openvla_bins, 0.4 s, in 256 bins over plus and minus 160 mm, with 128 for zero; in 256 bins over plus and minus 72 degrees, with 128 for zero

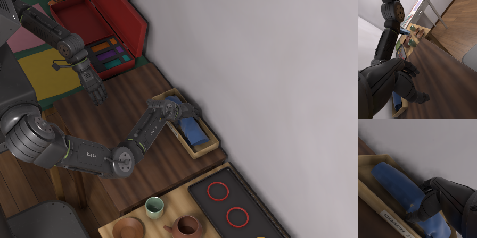R 20 1 1963, 8 54 84, 78 -56 29, 57, tips 13 5 105, 18 74 106, 4 74 106, -11 74 102, -23 75 92. L -303 -79 1883, 12 55 83, -53 -67 52, 53, tips 13 -6 104, 18 -72 105, 4 -72 105, -10 -72 102, -24 -74 92. Base. Camera 2373, 5 -62 -79

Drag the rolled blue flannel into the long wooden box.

128 122 120 128 129 128 178 128 128 128 128 128 128 128 128 128 128 128 128 128 128 128 128 128 128 128 128 128 167 128 128 128 128 128 128 128 128 128 128 128 128 128 128 128 128 128 128
